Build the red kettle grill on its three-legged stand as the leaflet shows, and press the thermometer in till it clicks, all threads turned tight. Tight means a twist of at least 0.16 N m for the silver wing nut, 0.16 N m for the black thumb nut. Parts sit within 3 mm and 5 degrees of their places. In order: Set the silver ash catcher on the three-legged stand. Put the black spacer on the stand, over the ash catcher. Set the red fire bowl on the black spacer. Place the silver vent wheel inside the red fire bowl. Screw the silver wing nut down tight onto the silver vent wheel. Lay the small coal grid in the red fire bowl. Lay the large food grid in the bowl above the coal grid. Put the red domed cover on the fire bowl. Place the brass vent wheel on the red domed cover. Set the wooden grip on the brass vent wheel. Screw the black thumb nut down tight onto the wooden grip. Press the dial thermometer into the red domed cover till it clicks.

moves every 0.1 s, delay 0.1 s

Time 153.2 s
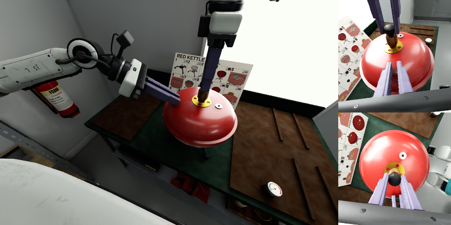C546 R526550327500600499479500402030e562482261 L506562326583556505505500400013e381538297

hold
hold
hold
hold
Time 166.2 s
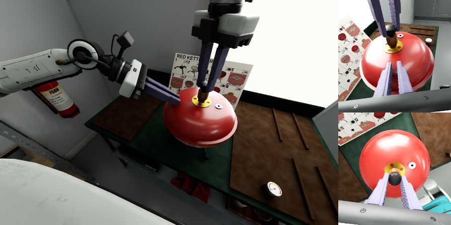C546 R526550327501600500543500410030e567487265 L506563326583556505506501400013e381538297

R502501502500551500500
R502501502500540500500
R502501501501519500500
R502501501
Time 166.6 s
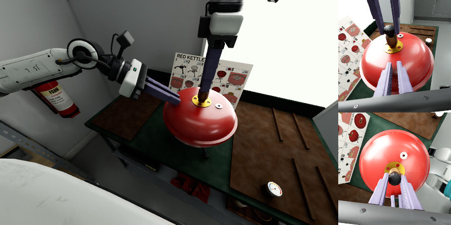C546 R526550327500600500480500402030e563483262 L506562326583556505505500400013e381538297

hold
hold
R502501502500500500512
hold
hold
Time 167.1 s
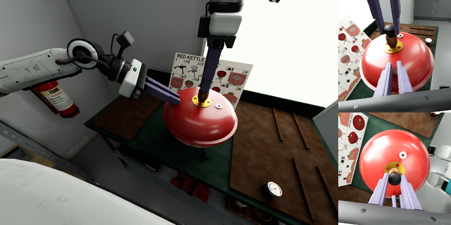C546 R526550327500600500478500402030e563483262 L506562326583556505505501400013e381538297

hold
hold
hold
R500500500500487500500
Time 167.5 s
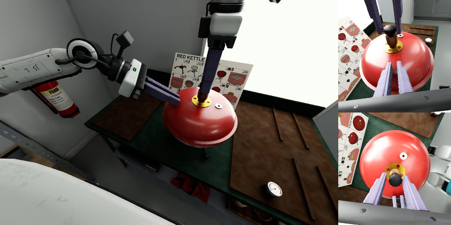C546 R526550327500600500479500402042e563483262 L506562326583556505505500400013e381538297

R500500500500465500500
R500501501500450500500
R500501501500446499500
R500501501499445499500e507508505
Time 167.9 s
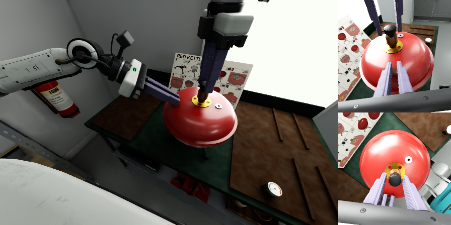C546 R526550327500600500524500403042e566485263 L506562326583556505505500400013e381538297

R500501500499445500500
R501500501500446500500
R501500501500446500500
R500500501499445500500
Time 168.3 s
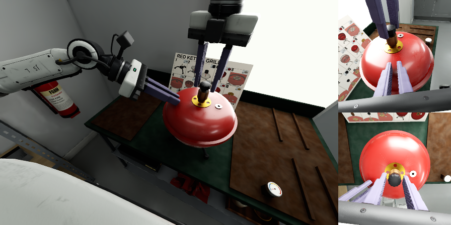C546 R526550327501600500588500453042e569489266 L506563326583556505505500400013e381538297

R500501501499445500500e504508505
R500501501500446500500
R500500500500446500500
R501501500499445500500
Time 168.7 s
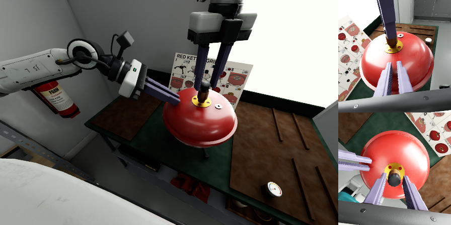C546 R526550327501600500590499544042e572494269 L506563326583556505505500400013e381538297

R501501501499445500500
R500501501500446500500
R500501501500446500500e502506503
R500500500500445500500
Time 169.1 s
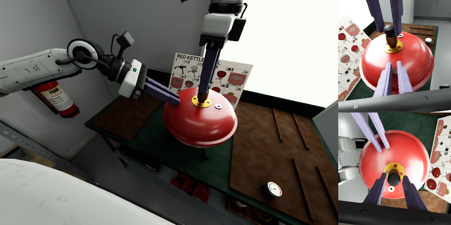C546 R526550327500600500538500593042e574498271 L506563326583556505505500400013e381538297

R500500501499445500500
R500501501499446499500
R500501501500446500500
R500501500500458500500
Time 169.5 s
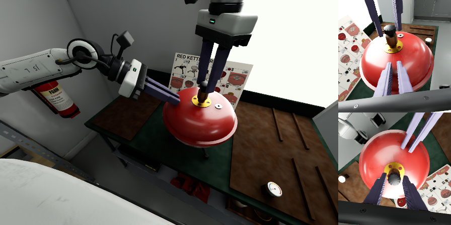C546 R526550327501600500447500585042e574502273 L506563326583556505505500400013e381538297

R501500500500480500500
hold
hold
R500501501500501500460
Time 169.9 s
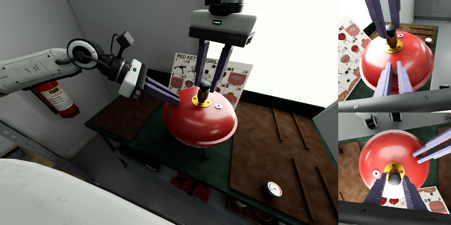C546 R526550327500600500426500567042e575502273 L506563326583556505505500400013e381538297

R500501501500500500460
R500501501499500500460
R501500501499500500462
hold
hold
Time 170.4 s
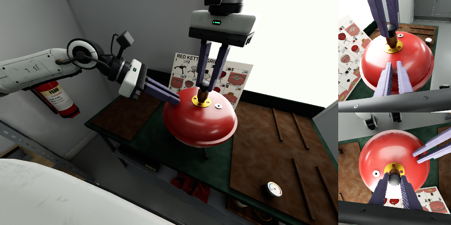C546 R526550327500600500426500567030e575502273 L506563326583556505505500400013e381538297

R500500501500512500500
R500501501500533500500e498492497
R500501501500547500500
R500501501500551500500
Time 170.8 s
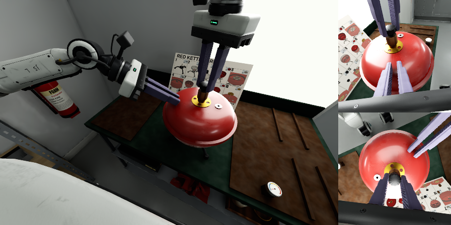C546 R526550327500600500452500587030e574501273 L506563326583556505505501400013e381538297

R500501501500552500500
R500501501500552500500
R501501501500552500500
R501501501500552500500
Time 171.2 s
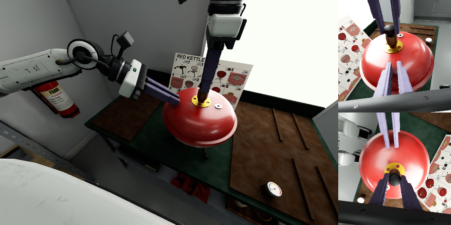C546 R526550327501600500528500596030e573498271 L506563326583556505506501400013e381538297

R500501501500552501500e497491494
R500501501500551501500
R500501501500551500500
R500501501500552501500
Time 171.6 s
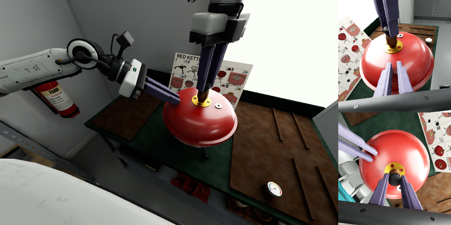C546 R526550327501600500592499538030e571493269 L506562326583556505506501400013e381538297

R501501501500552501500
R501501501500552501500
R500501502501552501500e494490494
R500501502501552501500
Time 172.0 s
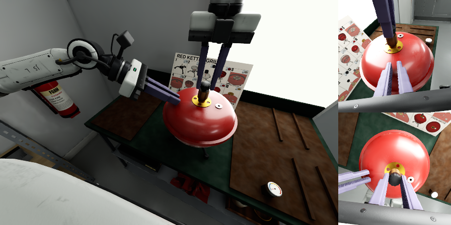C546 R526550327501600500592499461030e569490267 L506562326583556505505501400013e381538297

R500501502501552501500
R501501502501551501500
R501501502501551500500
R501501502501552500500
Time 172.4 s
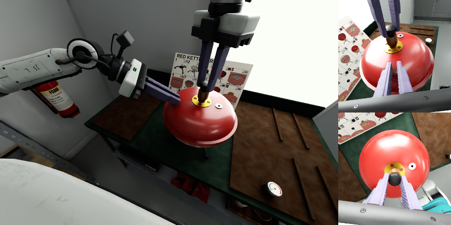C546 R526550327501600499537499407030e566486264 L506562326583556505505501400013e381538297

R501501502501545500500e492490493
R501501502501532500500
R501501502501521500500
R501501502501513500500
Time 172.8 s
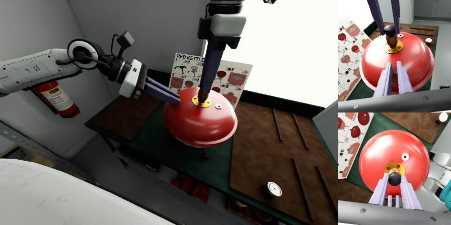C546 R526550327500600499486499401030e563484263 L506563326583556505505501400013e381538297

R501501502501507500500
hold
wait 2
R500501501500500500500
hold
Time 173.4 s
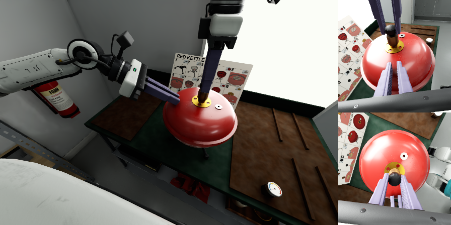C546 R526550327500600499482499402030e563483262 L506563327583556505506501400012e381538297

hold
hold
R501501501500500500516
hold
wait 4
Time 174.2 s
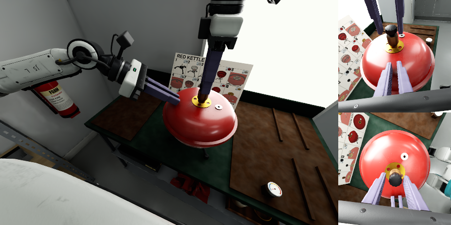C546 R526550327500600500481500402046e563483262 L506563326583556505506501400013e381538297

hold
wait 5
R500496501 L501506499
R502486500501501500500 L501504499
R505480497501498500500 L501502499
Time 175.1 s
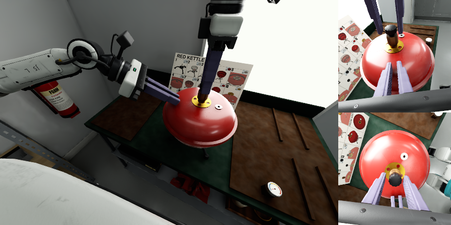C546 R526549327500600500481500402046e563483261 L506563326583556505506500400013e381538297

R512482491500491500500 L501500498
R521490484500483500500 L500498499
R530500476500477500500 L500495499
R534509470499474500500 L498492500
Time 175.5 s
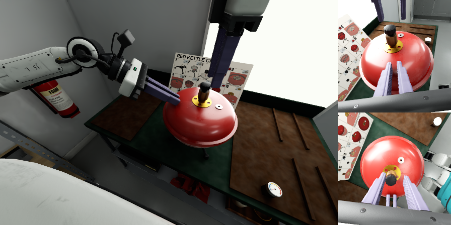C546 R533543321500600501500501400046e573479255 L506562326582557504505500400013e381537297

R536517469499472500500 L490491500
R535522469499471500500 L481490500
R533524469500471500500 L475488499
R532527469500471500506e539512476 L474486498
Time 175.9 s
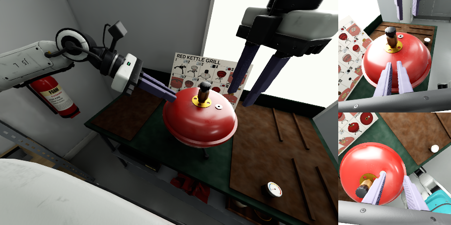C546 R547549310500600500537500407046e589480247 L501558326582557504505500400013e379537294

R531529470499470499500 L475487499
R530531472499470499509 L479490499
R529533472499471500500 L486494499
R528534473499471500513 L492496500
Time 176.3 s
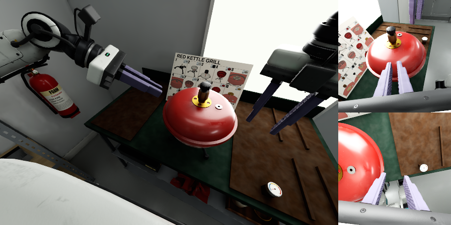C546 R563564295500600501578500437046e610491234 L490552325582557504505500400013e373536284

R527535474500471500500
R526537474500471500517
R524538474499471499500e522527477
R523539476499471499504e519529478
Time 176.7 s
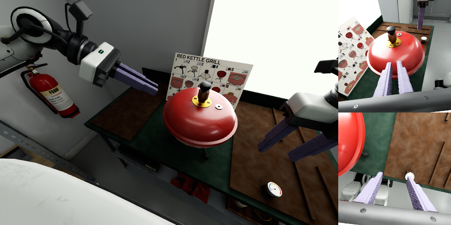C546 R575580283499600501597501477063e622504223 L488552325582557504505500400013e372536284

R521539478500471500500e519536477
R519538480500474500500e516536479
R515533484500478499500e511531484
R510526489500482499503e506523490
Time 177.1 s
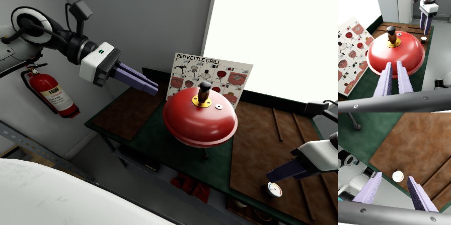C546 R583597274500600500598500519067e629519214 L488552325582557504505500400013e372536284

R506519494500488500500
R503512497500493500500
hold
hold
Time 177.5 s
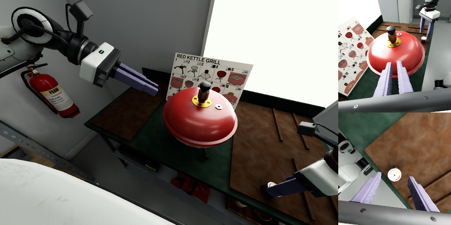C546 R586605271500600500594500535070e630523212 L488552325582557504505500400013e372536284

R500500500500500500500
hold
hold
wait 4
R499507500500500500489
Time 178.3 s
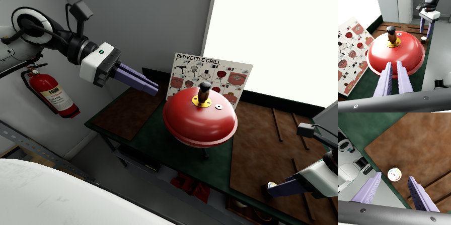C546 R586605271500600500594500535070e630523212 L488552325582557504505500400013e372536284

R499514500500501500483
R500517499
R500516499500501500481
R500513500
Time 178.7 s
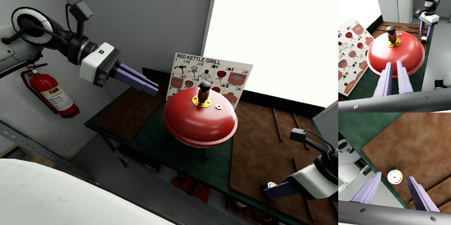C546 R586611271500600500594500534066e630524213 L488552325582557504505500400013e372536284

R500509500
R500505500
hold
hold
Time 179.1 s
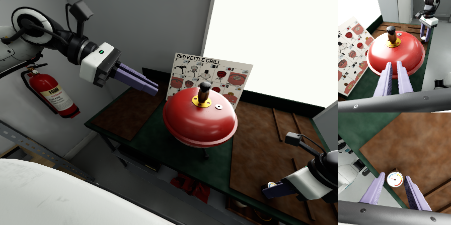C546 R586614271500600500594500534051e631526214 L488552325582557504505500400013e372536284

R500500500500500500476
hold
hold
hold
hold
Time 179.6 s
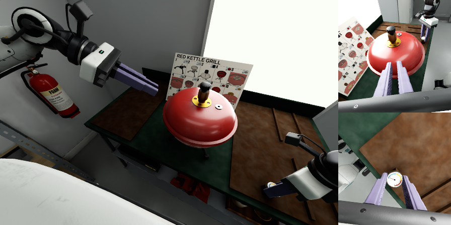C546 R586614271500600500594500534039e631526214 L488552325582557504505500400013e372536284

hold
R500488500
R499475501
R496467505
R491463510
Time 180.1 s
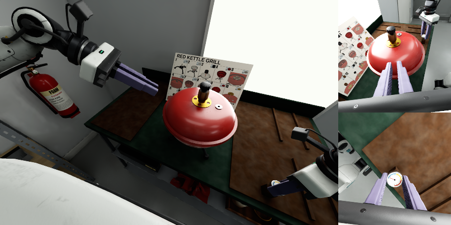C546 R585605272500600501594500534039e630523213 L488552325582557504505500400013e372536284

R483460519499501500500
R476460526
R473462530500502500500
R472463531e480472535
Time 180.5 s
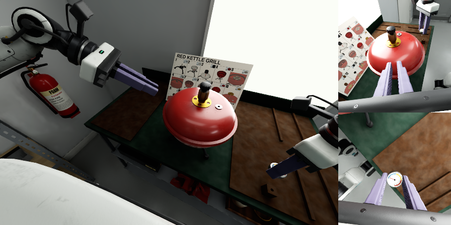C546 R576587282500600500595500532039e625513227 L488552325582557504505500400013e372536284

R471463531e477472533
R471463532501501500500e475475532
R471464532500502500500e473478531
R471465532500502501500e471480529
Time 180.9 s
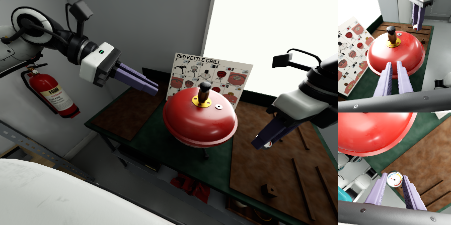C546 R564573294500600500595500530039e617504238 L488552325582557504505500400013e372536284

R471466531
R472467530501501500500
R475471527501502500500
R480476522
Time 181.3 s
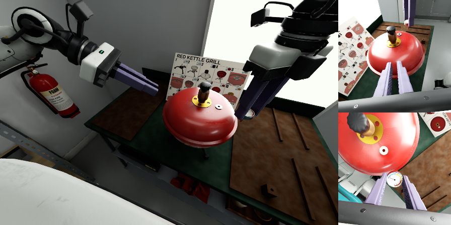C546 R551557308500600499596500528039e603496251 L488552325582557504505500400013e372536284

R486483516
R491489510
R496495505
hold
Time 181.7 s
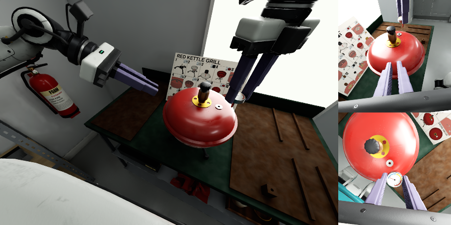C546 R546551314500600500596500528039e593493257 L488552325582557504505500400013e372536284

hold
hold
hold
R492503506500502499500
R485506511500503499500
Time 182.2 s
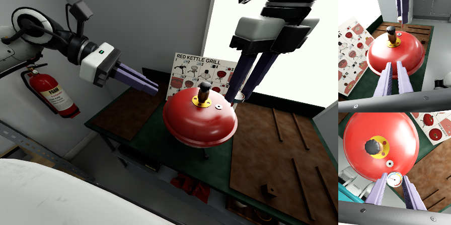C546 R546551314500600500596500528039e593493257 L488552325582557504505500400013e372536284

R484507512500503500500
R489506509501502500500
R495505504501501500500
R498504501
